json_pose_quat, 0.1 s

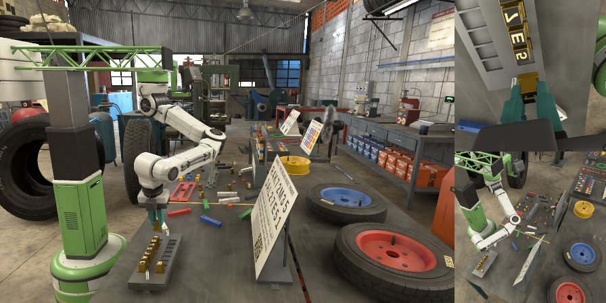R 453 -417 108, 0 20 -98, -100 0 0, 17. Base. Camera 742 -1266 588, -5 97 -25, 100 5 1
{"arm": {"position": [0.453, -0.417, 0.108], "rotation": [0.070, -0.705, 0.702, 0.071], "gripper": 0.017}, "base": [0.000, 0.000, 0.000]}

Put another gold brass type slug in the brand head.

{"arm": {"position": [0.455, -0.424, 0.085], "rotation": [0.073, -0.707, 0.700, 0.069], "gripper": 0.000}}
